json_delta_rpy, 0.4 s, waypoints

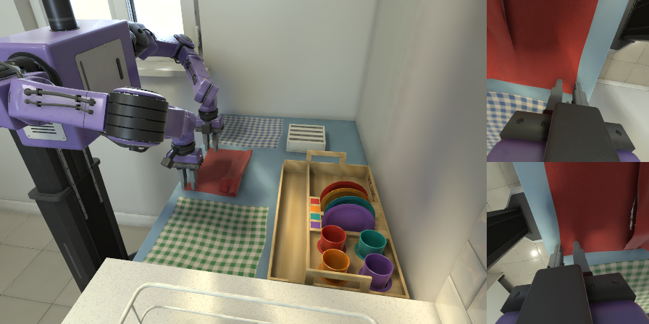R 306 13 833, 0 0 -100, 100 -1 0, 22. L 315 249 833, 0 0 -100, -100 1 0, 22. Base. Camera 621 -717 1405, -16 83 -54, 98 17 -2

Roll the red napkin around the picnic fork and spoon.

{"right": {"position": {"x": -0.1, "y": 0.2, "z": -1.3}, "rotation": {"roll": 0.0, "pitch": -0.1, "yaw": 0.0}, "grip": 0.20}, "left": {"position": {"x": 0.2, "y": 0.1, "z": -1.2}, "rotation": {"roll": -0.5, "pitch": -0.2, "yaw": 0.5}, "grip": 0.20}}
